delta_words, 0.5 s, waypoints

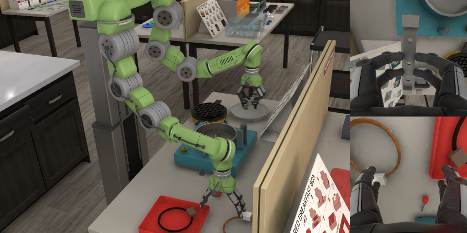R 102 1032 1186, 0 100 1, -91 -1 40, 126, tips 19 -73 147, 18 74 147, -18 74 147, -18 -74 147. L 293 893 1742, 0 100 0, -89 0 45, 16, tips 18 17 130, 18 -15 130, -18 -16 130, -18 17 130. Base. Camera 1092, -3 48 88, 100 7 0

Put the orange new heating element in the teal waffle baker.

R left 2 up 2 away 2 tipaway 0 close 1t500501500i500500500m500500500r500500500 L left 3 up 2 away 2 tipaway 0 close 14t500498499i500507496m500506497r500493496 B551477499
